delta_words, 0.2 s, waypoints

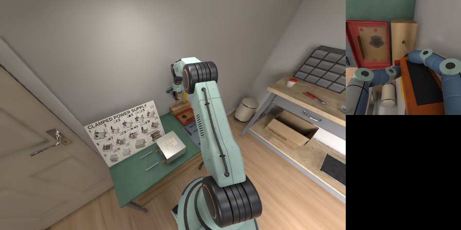R 42 572 740, 5 98 19, -12 -19 98, 31, tips 0 -9 142, 33 -2 143, -11 26 145. Base. Camera 769, 0 73 68, 100 0 0

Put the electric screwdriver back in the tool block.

R up 1 tipaway 0 close 15t500518488i461495481m530471473
